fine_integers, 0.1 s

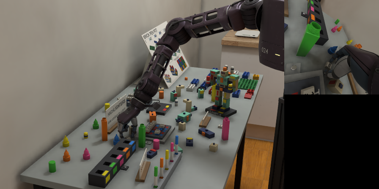R 504 -310 793, 0 0 -100, 100 9 0, 17, tips 12 19 104, 13 60 105, 5 37 62, -8 34 55, -18 33 50. Base. Camera 1092 1074 1519, -40 -85 -35, -91 42 1
50447,-31034,79330,-21138,-23223,55,1684,1249,1881,10450,1284,5953,10535,540,3698,6192,-837,3414,5526,-1813,3311,5017,0,0,0

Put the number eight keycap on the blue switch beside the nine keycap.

50459,-31003,79271,-21152,-23238,47,1716,1240,1892,10450,1262,5997,10540,537,3698,6201,-843,3442,5526,-1797,3310,5028,4,0,-1
